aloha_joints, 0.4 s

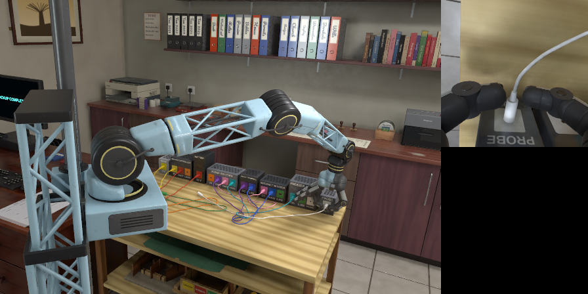R joints 0 75 29 50 -26 64 -118, 920 189 849, -9 6 -99, -76 65 11, 16, tips 0 -21 158, 30 124 157, 0 18 160, -30 125 157. Torso joints 585. Base. Camera -10 -985 1565, 34 89 -31, 94 -34 4
[0.009, 1.312, 0.504, 0.877, -0.458, 1.117, -2.054, 0.10, 0.000, -0.021, 0.158, 0.030, 0.124, 0.157, 0.000, 0.018, 0.160, -0.030, 0.125, 0.157, 0.585, 0.000, 0.000, 0.000]

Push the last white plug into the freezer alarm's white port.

[0.010, 1.303, 0.504, 0.886, -0.457, 1.118, -2.051, 0.10, 0.000, -0.020, 0.158, 0.030, 0.125, 0.157, 0.000, 0.019, 0.160, -0.030, 0.125, 0.157, 0.585, 0.000, 0.000, 0.000]
